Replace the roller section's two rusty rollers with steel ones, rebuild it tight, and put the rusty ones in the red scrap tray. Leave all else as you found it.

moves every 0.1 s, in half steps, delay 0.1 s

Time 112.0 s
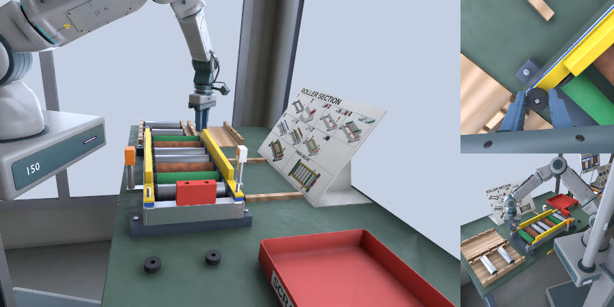C520 R479571496500600499466499406029e458466424

R495498503503376501500
R495498503503376501500
R495498503503376501500
R496498502503378501500
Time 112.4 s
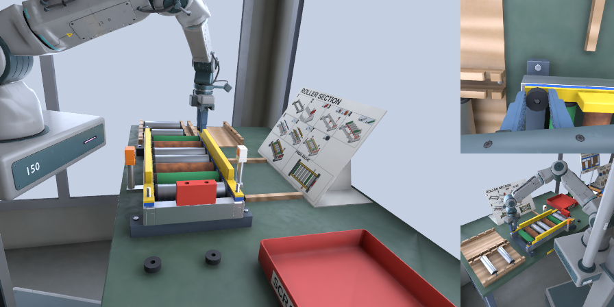C520 R479571496500600499550499413029e463472420

R496498502503390501500e519532480
R496498502502408499515
R496498502503444501510
R496500500501478502500
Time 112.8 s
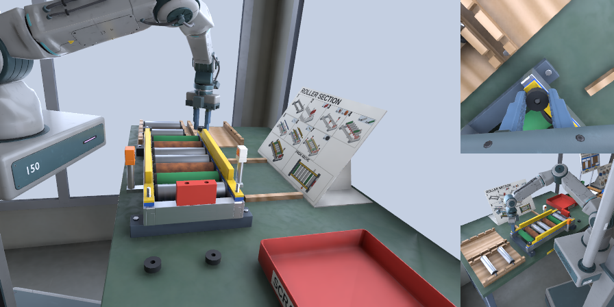C520 R478570496501600500596499472043e466478416

hold
hold
hold
R499500498500550500500
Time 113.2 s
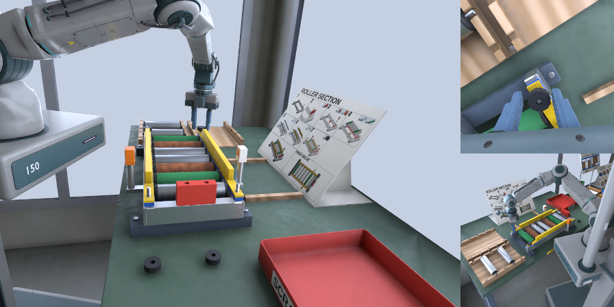C520 R478570497500600500598500482039e467478416

R500500500500598500500
R500498500498622501500e484472517
R500498500499622503500
R502500499499624503500
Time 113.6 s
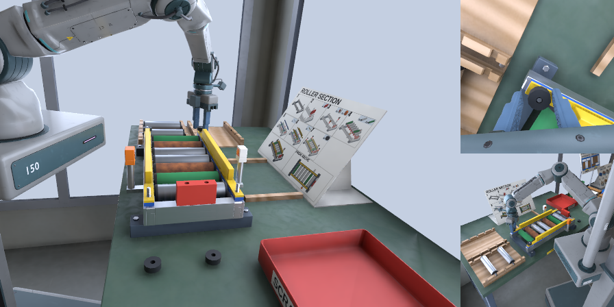C520 R478570496500600500568500427039e465474418

R500498500500624500500
R498498501500624500500e479470521
R499500498498624501500
R499502498498624501500
